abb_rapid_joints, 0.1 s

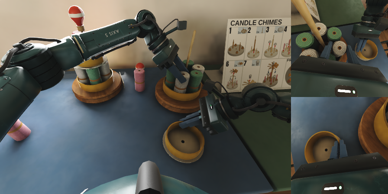R joints 75 69 -85 127 -79 45 -31, 374 -120 30, 12 70 -71, 98 -17 0, 4. L joints 91 7 -82 61 -55 72 -60, 502 -123 137, -23 -67 -70, -94 34 -1, 45. Torso joints 260. Base. Head 1 43. Camera 112 2 393, 73 2 -68, 2 -100 0
T_ROB_R: MoveAbsJ [74.8,68.6,-85.2,127.3,-78.7,45.1,-30.6], vmax, fine, tool0;
T_ROB_R: g_MoveTo 4.5;
T_ROB_L: MoveAbsJ [91.3,6.9,-82.3,61.1,-54.7,71.8,-59.8], vmax, fine, tool0;
T_ROB_L: g_MoveTo 44.9;
Set_torso [260.1];
Set_base [0.0,0.0,0.0];
Set_head [1.3,43.1];

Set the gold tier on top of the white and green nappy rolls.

T_ROB_R: MoveAbsJ [74.8,68.6,-85.2,127.2,-78.7,45.1,-30.6], vmax, fine, tool0;
T_ROB_R: g_MoveTo 0.4;
T_ROB_L: MoveAbsJ [91.4,6.9,-82.5,61.4,-55.1,71.7,-59.7], vmax, fine, tool0;
T_ROB_L: g_MoveTo 59.9;
Set_base [-0.1,0.2,0.0];
